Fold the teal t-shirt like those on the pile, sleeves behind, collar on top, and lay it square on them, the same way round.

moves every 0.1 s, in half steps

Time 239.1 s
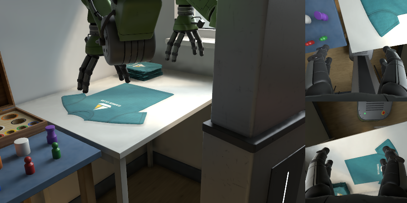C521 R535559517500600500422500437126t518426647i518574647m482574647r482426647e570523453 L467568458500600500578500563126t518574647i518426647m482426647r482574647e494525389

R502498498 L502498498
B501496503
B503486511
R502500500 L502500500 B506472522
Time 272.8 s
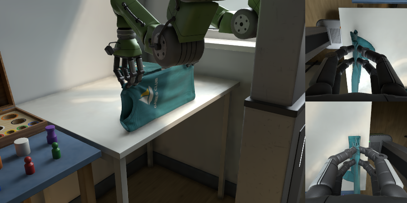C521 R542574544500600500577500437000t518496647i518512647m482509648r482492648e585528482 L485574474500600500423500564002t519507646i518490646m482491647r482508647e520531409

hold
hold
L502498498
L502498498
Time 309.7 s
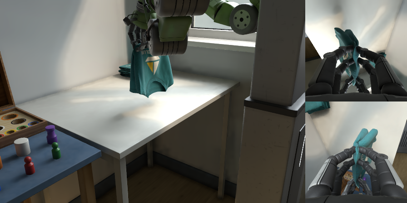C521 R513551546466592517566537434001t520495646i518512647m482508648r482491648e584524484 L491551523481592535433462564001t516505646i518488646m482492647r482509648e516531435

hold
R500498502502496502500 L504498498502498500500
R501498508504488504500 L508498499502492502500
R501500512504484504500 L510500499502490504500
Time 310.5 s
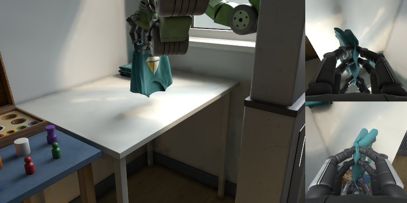C521 R513551547463592516570539440001t520495646i518512647m482508648r482491648e584525485 L492551523478591535431461560001t516505646i518488646m482492647r482509648e516531435

hold
hold
hold
hold
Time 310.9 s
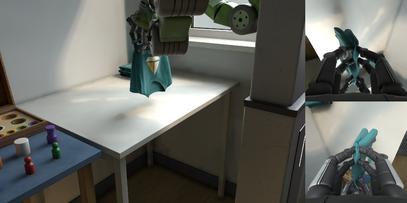C521 R513551547463592516570539440001t520495646i518512647m482508648r482491648e584525485 L492551523479591535431461561001t516505646i518488646m482492647r482509648e516531435

hold
hold
hold
hold
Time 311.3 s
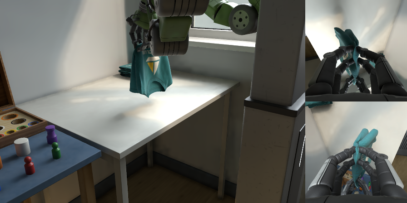C521 R513551547463592516570539440001t520495646i518512647m482508648r482491648e584525485 L492551523479591535431461561001t516505646i518488646m482492647r482509648e516531435

hold
hold
hold
Re496516502
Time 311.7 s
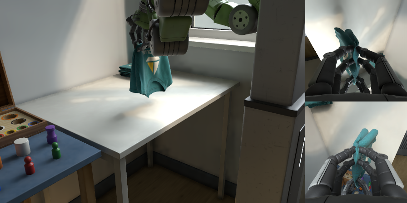C521 R513551547463592516570539440001t520495646i518512647m482508648r482491648e584525485 L492551523479591535431461561001t516505646i518488646m482492647r482509648e516531435

Re494526506
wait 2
Re494520504
Re494520504
Re494520504
Re494520504
Re494520504
Re494520504
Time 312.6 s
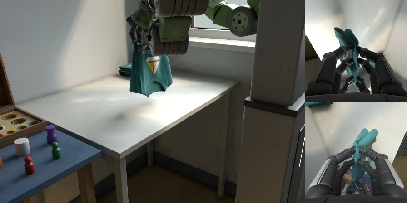C521 R513551547463591516570539440001t520495646i518512647m482508648r482491648e583526485 L492551523479591535431461561001t516505646i518488646m482492647r482509648e516531435

Re494520504 B503495500
B507487500
Re494520504 B513477500
Re496520504 B518468500
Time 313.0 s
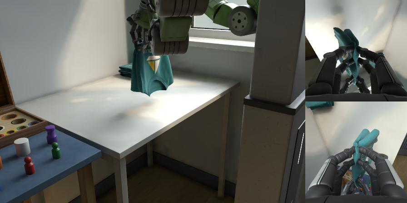C521 R513551551463591517570539440001t520495646i518512647m482508648r482491648e584526491 L493551527479591535431460560001t516505646i518488646m482492647r482509648e517531440

Re496518504 B522460499
Re496518504 B526453499
Re496518504 B529448499
Re496518504 B531443500
